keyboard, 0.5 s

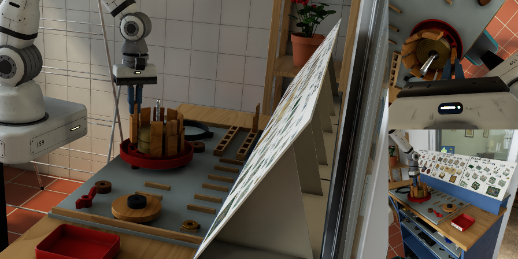R -139 429 1369, 1 100 0, -94 1 -33, 7. Base. Camera 604, 2 33 94, 100 -6 0

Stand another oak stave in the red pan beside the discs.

> f14 x7
